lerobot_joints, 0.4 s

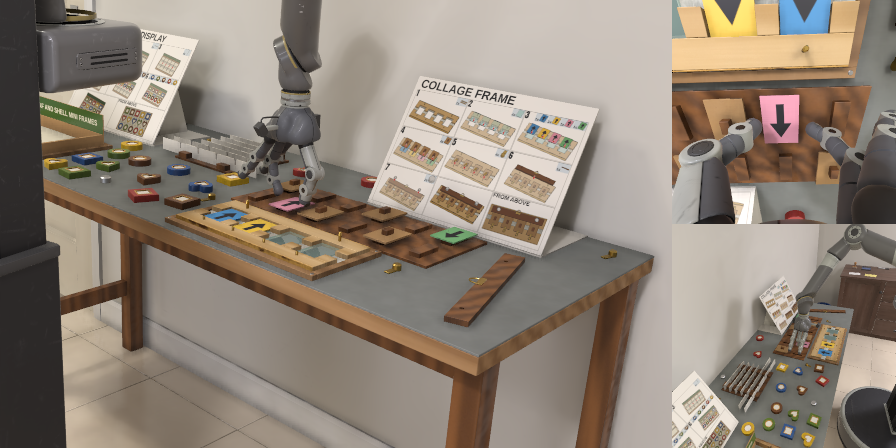R joints 32 68 34 94 -70 43 -51, 616 -56 45, 0 0 -100, 26 96 0, 60, tips 0 -42 176, 30 122 159, 0 40 178, -30 124 157. Torso joints 923. Base. Camera -802 -980 539, 82 47 -32, 51 -86 6
{"j1.pos": 31.6, "j2.pos": 68.2, "j3.pos": 34.0, "j4.pos": 94.4, "j5.pos": -70.1, "j6.pos": 43.0, "j7.pos": -50.6, "grip.pos": 39, "thumb_x.pos": 0.0, "thumb_y.pos": -42.5, "thumb_z.pos": 175.8, "index_x.pos": 30.3, "index_y.pos": 122.5, "index_z.pos": 159.0, "middle_x.pos": 0.0, "middle_y.pos": 40.4, "middle_z.pos": 177.8, "ring_x.pos": -30.3, "ring_y.pos": 124.3, "ring_z.pos": 157.1, "t1.pos": 923.0, "forward.pos": 0.0, "left.pos": 0.0, "turn_left.pos": 0.0}

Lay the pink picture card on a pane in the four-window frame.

{"j1.pos": 31.8, "j2.pos": 69.6, "j3.pos": 33.4, "j4.pos": 93.9, "j5.pos": -71.1, "j6.pos": 42.1, "j7.pos": -54.3, "grip.pos": 39, "thumb_x.pos": 0.0, "thumb_y.pos": -42.0, "thumb_z.pos": 175.9, "index_x.pos": 30.3, "index_y.pos": 125.2, "index_z.pos": 156.4, "middle_x.pos": 0.0, "middle_y.pos": 40.7, "middle_z.pos": 177.7, "ring_x.pos": -30.3, "ring_y.pos": 124.3, "ring_z.pos": 157.5, "t1.pos": 923.0, "forward.pos": 0.0, "left.pos": 0.0, "turn_left.pos": 0.0}
